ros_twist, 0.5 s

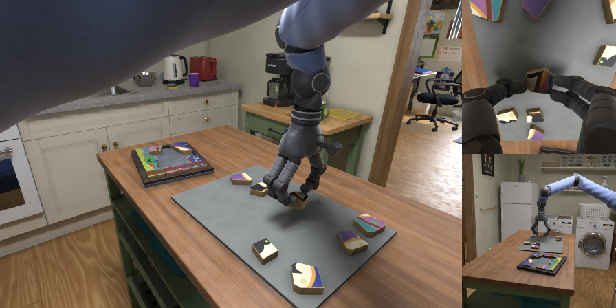R 736 -256 59, -2 1 -100, -100 7 2, 41, tips 0 -31 159, 15 32 160, -15 31 160. Base. Camera 259 -584 403, 60 70 -39, 76 -65 0

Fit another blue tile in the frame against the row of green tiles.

twist: {linear: {x: -0.047, y: 0.282, z: 0.005}, angular: {x: 0.00, y: 0.00, z: -0.10}}
gripper: {position: 0.025}
thumb: {thumb_x: 0.000, thumb_y: -0.002, thumb_z: 0.001}
index: {index_x: 0.000, index_y: 0.000, index_z: 0.000}
middle: {middle_x: 0.000, middle_y: 0.000, middle_z: 0.000}
cmd_vel: {linear: {x: 0.000, y: 0.000}, angular: {z: 0.000}}
